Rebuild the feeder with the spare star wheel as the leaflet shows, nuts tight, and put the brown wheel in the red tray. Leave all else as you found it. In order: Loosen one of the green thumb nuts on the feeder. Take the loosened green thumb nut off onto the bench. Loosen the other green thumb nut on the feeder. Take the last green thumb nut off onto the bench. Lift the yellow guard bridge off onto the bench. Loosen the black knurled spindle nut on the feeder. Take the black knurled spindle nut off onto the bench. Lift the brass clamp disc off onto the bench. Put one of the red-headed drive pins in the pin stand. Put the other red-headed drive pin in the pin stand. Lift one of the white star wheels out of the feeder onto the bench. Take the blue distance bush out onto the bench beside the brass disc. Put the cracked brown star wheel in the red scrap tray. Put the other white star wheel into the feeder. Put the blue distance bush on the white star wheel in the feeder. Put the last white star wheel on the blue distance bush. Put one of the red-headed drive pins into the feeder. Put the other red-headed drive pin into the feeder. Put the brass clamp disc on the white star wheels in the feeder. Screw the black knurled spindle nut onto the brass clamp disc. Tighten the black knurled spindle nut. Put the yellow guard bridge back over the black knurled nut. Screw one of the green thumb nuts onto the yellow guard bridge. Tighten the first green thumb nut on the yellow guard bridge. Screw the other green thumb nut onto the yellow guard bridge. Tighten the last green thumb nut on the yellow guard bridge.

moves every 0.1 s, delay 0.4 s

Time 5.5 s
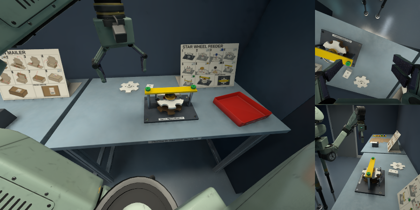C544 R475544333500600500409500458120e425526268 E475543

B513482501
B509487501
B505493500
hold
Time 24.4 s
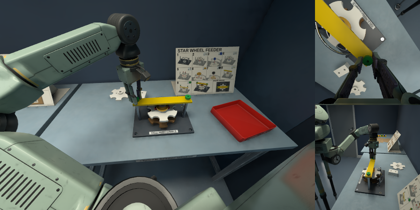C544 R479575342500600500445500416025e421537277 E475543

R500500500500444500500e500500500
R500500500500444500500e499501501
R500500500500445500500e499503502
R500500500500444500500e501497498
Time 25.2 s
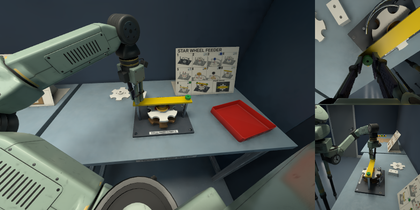C544 R479575342500600500587500450025e421538277 E475543

R500500501500445501500e500501502
R500500501500445500500e499503503
R500500501500445500500e500500501
R500500501500444501500e501498500
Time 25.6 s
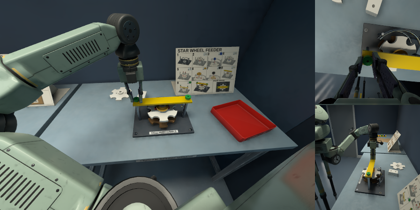C544 R479575342500600500596500529025e421537276 E475543

R500500501500444500500e502498500
R500500501500445500500e503493497
R500500501500447500500
R500500501500467500500
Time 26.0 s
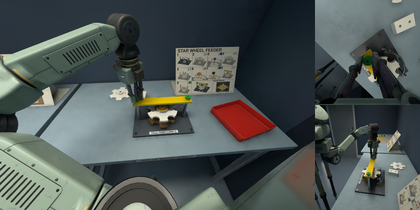C544 R479575342500600500545500589025e421538277 E475543

R500500501500487500500
hold
hold
R500500500500500500500
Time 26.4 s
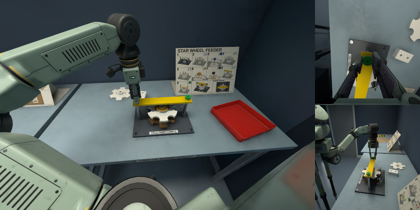C544 R479575342500600500467500594025e422534274 E475543

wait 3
R500500501500523500510
R500500501499546500509
R499501501499556500500e490531521
R500501500500555500500
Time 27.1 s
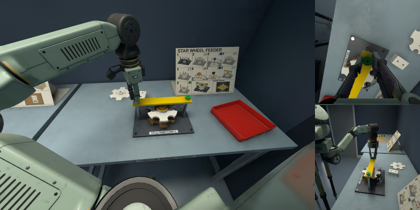C544 R479575342500600500456500590025e423532273 E475543

R500500500500555500500
R500500500500556500500e498512509
R500500500500556500500e500500500
R500500499500556501500e501494496
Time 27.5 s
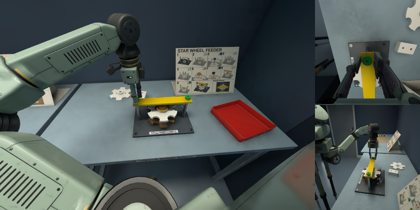C544 R479575342500600500508500600034e420540278 E475543

R500500500500555500500e500500500
R500500500500556500500e500500500
R500500500500556500500e500498498
R500500500500557500500e500502501
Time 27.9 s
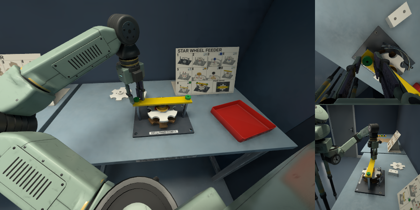C544 R479575342500600500578500563034e419546282 E475543

R500500500500556500500e500501501
R500500501500556500500e500499499
R500500500500555500500e500502502
R500500500500555500500e500501501
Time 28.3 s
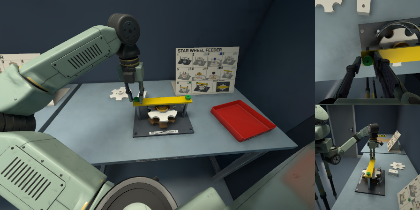C544 R479575342500600500599500487034e419545282 E475543

R500500500500556500500e500498498
R500500500500555500500e500498498
R500500500500555500500e500500500
R500500500500555500500e500500500
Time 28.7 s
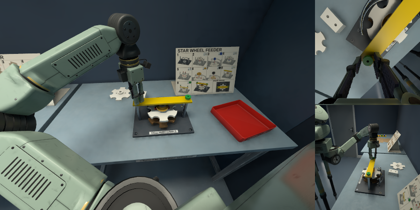C544 R479575342500600500558500419034e419546283 E475543

R500500500500555500500e500501501
R500500500499556500500e500500501
R500500500499556500500e500500500
R500500500500555500500e500500500
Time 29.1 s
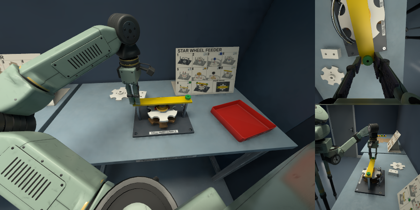C544 R479575342500600500480500402034e419546282 E475543

R500500500500556500500e500500500
R500500500500555500500e500500500
R500500500500555500500e499505503
R500500500500552500500
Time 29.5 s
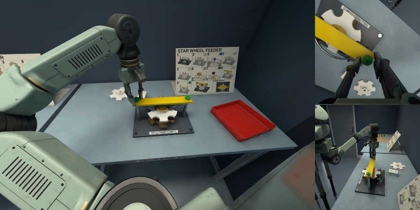C544 R479575342500600500415500447034e419546283 E475543

R501500500500533500500
R500501500500512500500
hold
hold
